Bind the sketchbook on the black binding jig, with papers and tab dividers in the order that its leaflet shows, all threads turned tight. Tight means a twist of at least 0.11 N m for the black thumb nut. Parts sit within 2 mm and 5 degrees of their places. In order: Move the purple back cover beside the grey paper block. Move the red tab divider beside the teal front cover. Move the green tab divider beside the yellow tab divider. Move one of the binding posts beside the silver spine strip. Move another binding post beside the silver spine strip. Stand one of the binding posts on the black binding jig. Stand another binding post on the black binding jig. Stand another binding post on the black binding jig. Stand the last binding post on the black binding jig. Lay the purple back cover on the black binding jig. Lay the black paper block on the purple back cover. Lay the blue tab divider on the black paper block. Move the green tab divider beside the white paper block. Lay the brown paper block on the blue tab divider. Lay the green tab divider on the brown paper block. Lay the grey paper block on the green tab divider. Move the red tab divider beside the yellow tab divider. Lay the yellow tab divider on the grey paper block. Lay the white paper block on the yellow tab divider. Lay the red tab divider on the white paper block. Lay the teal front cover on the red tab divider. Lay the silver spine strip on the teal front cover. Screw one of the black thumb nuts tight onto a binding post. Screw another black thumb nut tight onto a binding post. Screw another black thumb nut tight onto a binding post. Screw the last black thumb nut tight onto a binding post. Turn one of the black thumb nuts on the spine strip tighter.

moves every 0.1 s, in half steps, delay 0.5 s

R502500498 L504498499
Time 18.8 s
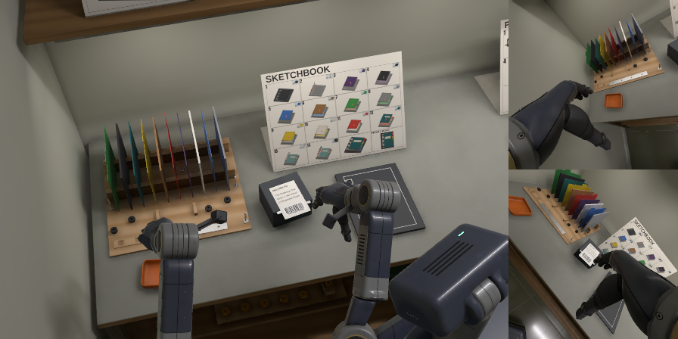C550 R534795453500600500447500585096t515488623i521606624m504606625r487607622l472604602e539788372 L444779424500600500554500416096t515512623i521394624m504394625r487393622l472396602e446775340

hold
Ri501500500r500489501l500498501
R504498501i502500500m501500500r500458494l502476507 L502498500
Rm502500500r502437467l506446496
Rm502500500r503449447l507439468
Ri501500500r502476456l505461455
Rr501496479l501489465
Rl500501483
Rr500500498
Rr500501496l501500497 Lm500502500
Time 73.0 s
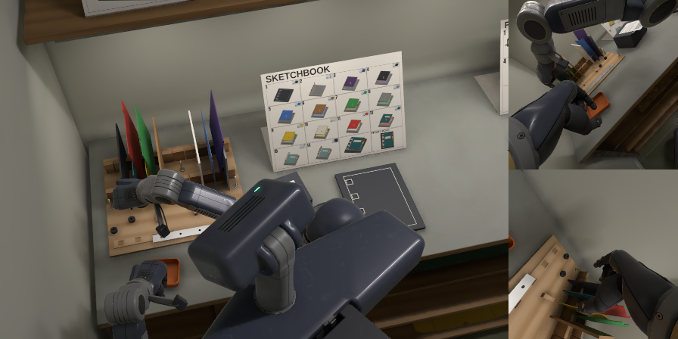C550 R407818490493581558401500487049t515503624i515592626m506543575r490540566l479539559e505810457 L432819423503599514489514402008t515469624i515438625m506456574r490460566l478461560e431828340

Rt500508500i500488500
Rt500508500i500488500
Rt500504500i500491500
Rt501506498i501492498m500500499r500501499
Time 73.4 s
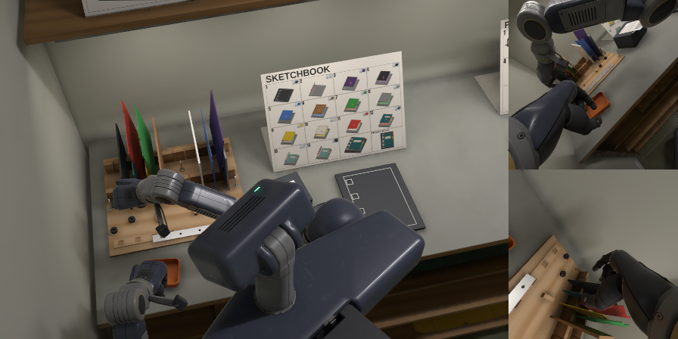C550 R407818490493581558401500487029t515519624i515582625m506543575r490540566l479539559e505810457 L432819423503599514489514402008t515469624i515438625m506456574r490460566l478461560e431828340

Rt500501500i500497500r500501500
Rt500505499i500494499
Rt501515495i502484495m500500497r500500498l500500498
Rt499500500i500499500m500500501r500500501l500500501
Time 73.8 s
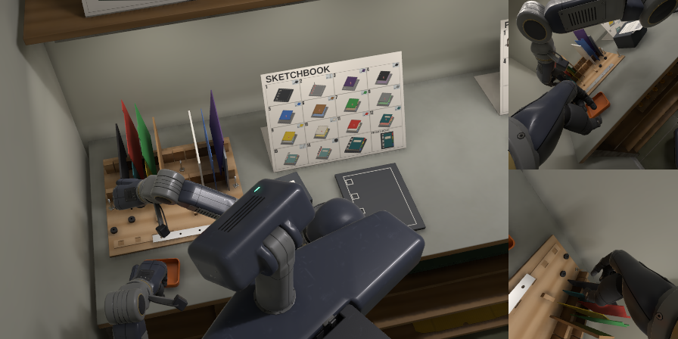C550 R407818490493581558401500487013t515528624i516568626m507543575r490540566l479539559e505810457 L432819423503599514489514402008t515469624i515438625m506456574r490460566l478461560e431828340

Rt501508498i501493498m500500499r500500499l500500499
Rt499492503i498509503m500500502r500500502l500500501
Rt500502500i500498500m499500500r500500499l500500499
Rt499493502i498507502m500500501r500500501l500500501
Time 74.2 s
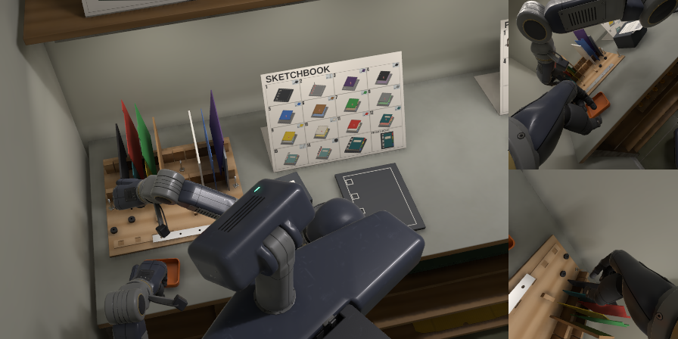C550 R407818490493581558401500487001t516535623i516558624m507543573r490541565l479539559e505810457 L432819423503599514489514402008t515469624i515438625m506456574r490460566l478461560e431828340

Ri499504501
hold
hold
R491504503
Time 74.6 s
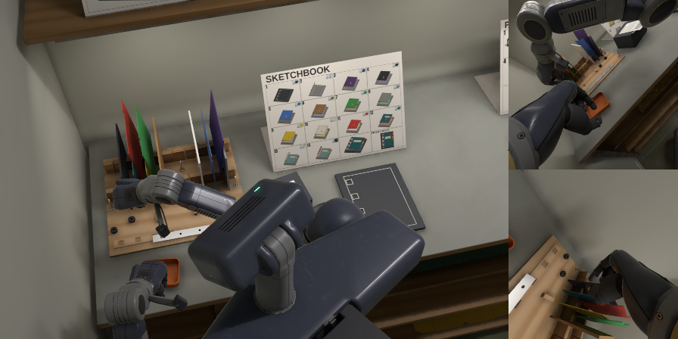C550 R407818490493581558401500487001t515535623i516559624m506543574r490540566l478539559e505810457 L432819423503599514489514402008t515469624i515438625m506456574r490460566l478461560e431828340

R481508507
R472512510
R466512509
R466514509
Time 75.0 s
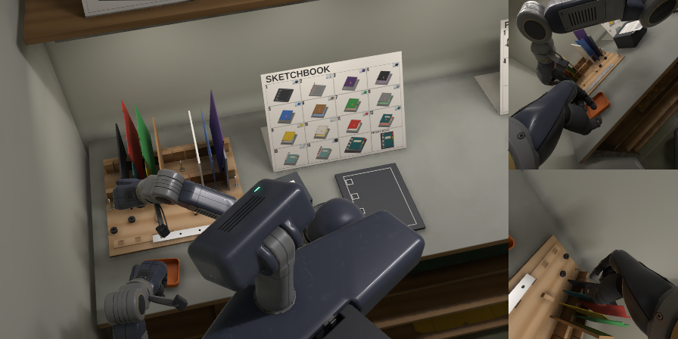C550 R407818490493581558401500487007t515531624i515562625m507543574r490540566l478539560e505810457 L432819423503599514489514402008t515469624i515438625m506456574r490460566l478461560e431828340

R468512511
R468514511
R466512511
R466514511
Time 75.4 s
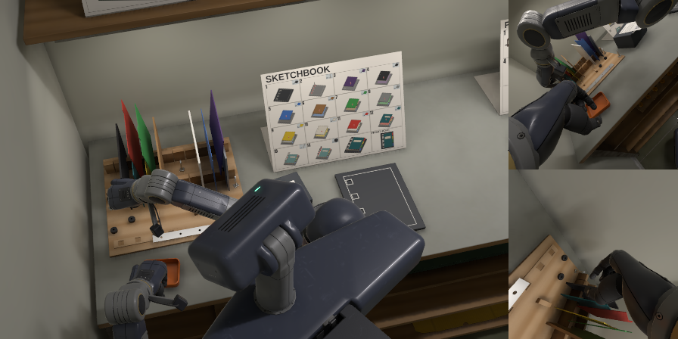C550 R401821492493581558401500487007t515531624i515562625m507543574r490540566l478539560e501807458 L432819423503599514489514402008t515469624i515438625m506456574r490460566l478461560e431828340

R468512511
R470514511
R472512514
R475512520
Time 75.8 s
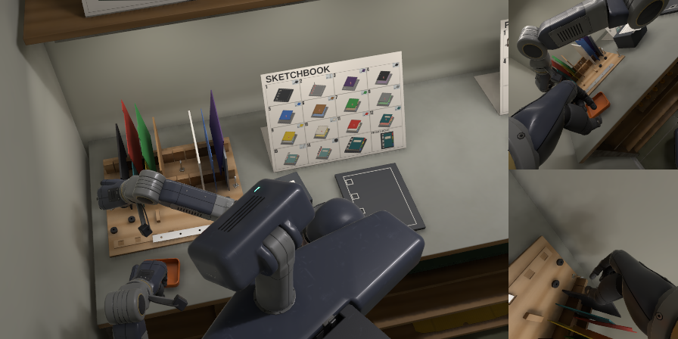C550 R393825494493581558401500488007t515531624i515562625m507543574r490540566l478539560e495804458 L432819423503599514489514402008t515469624i515438625m506456574r490460566l478461560e431828340

R481510527
R489508529
R495508532
R497506530
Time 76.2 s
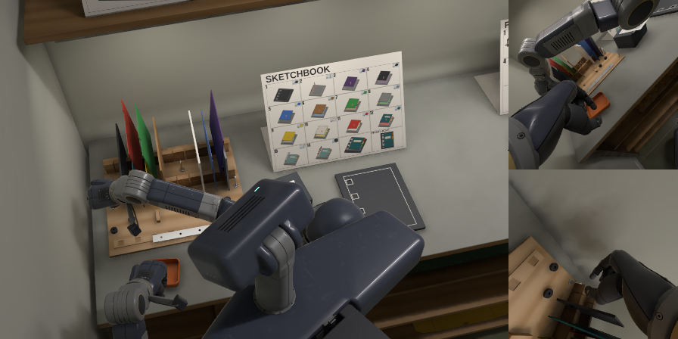C550 R386828498493581558401500488007t515531624i515562625m507543574r490540566l478539560e489799457 L432819423503599514489514402008t515469624i515438625m506456574r490460566l478461560e431828340

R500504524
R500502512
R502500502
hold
